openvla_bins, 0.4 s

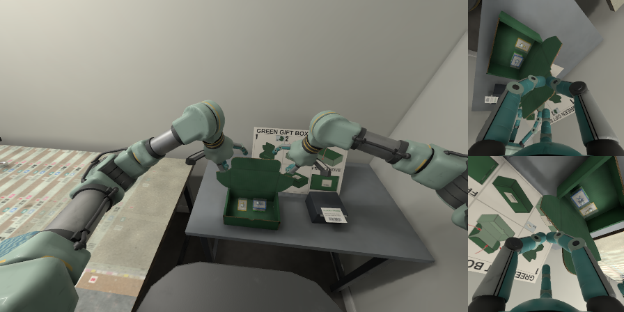R 208 40 644, -15 47 87, -98 4 -19, 46, tips 0 -8 147, 7 4 147, -66 39 146. L -28 25 599, 17 45 87, -84 -40 37, 46, tips 0 8 146, 7 -5 147, -66 -38 147. Base. Head 6 41. Camera 681, 0 -75 -66

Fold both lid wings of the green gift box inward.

128 128 128 128 128 128 83 128 128 128 128 128 128 128 128 128 125 130 172 116 121 104 82 128 128 128 128 128 128 128 128 128 128 128 128 128 128
